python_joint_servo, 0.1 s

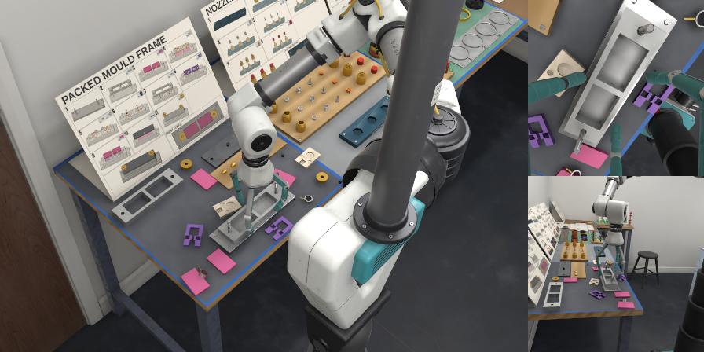R joints 89 46 -125 108 -103 57 67, 399 -185 841, 0 -1 -100, -100 1 0, 88, tips 0 -50 200, 44 26 200, -44 25 200. Torso joints 470. Base. Camera -283 517 2182, 43 -46 -78, -72 -69 1
arm.servo_j([1.559, 0.796, -2.182, 1.876, -1.806, 0.996, 1.168])
arm.gripper.move(0.088)
arm.move_thumb(0.000, -0.050, 0.200)
arm.move_index(0.044, 0.026, 0.200)
arm.move_middle(-0.044, 0.025, 0.200)
torso.move(0.470)
base.move(0.000, 0.000, 0.000)

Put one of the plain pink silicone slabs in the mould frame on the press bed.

arm.servo_j([1.560, 0.751, -2.162, 1.888, -1.803, 1.020, 1.221])
arm.gripper.move(0.081)
arm.move_thumb(0.000, -0.045, 0.200)
arm.move_index(0.039, 0.023, 0.200)
arm.move_middle(-0.039, 0.022, 0.200)
